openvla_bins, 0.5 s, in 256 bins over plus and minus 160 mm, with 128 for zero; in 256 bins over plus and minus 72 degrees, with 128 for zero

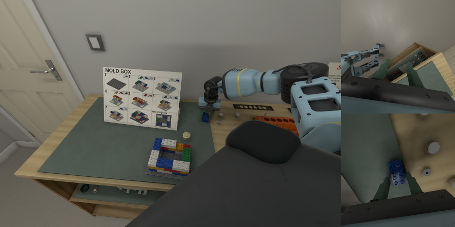R 202 21 778, -1 74 67, 98 13 -13, 44. L -441 211 136, 0 74 67, -56 -56 62, 46. Base. Head -37 42. Camera 571, 0 -74 -67

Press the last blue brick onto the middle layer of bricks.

128 130 131 128 128 128 10 128 128 128 128 128 128 106 128 128 128 128 128
